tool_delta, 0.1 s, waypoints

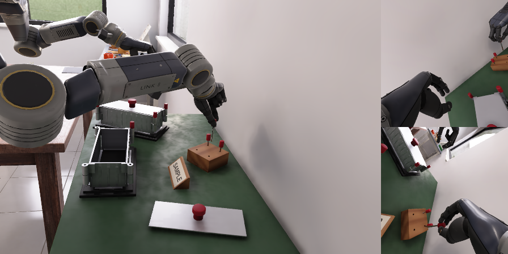R 84 275 731, 43 88 19, -2 -20 98, 6, tips 15 35 124, 23 54 125, 6 58 125, -10 41 57, -22 42 52. L -127 222 1031, 39 92 3, -92 39 -8, 20, tips 15 -29 125, 24 -64 126, 7 -64 126, -10 -40 66, -21 -39 60. Base. Camera 426, 3 38 92, 100 -8 0

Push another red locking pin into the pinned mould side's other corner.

R534466453500501500494t500508497i499496499m500497499r500502499l500500500 L500500500500500500499t500500500i500500500m500500500r500500500l501500499 B500500500
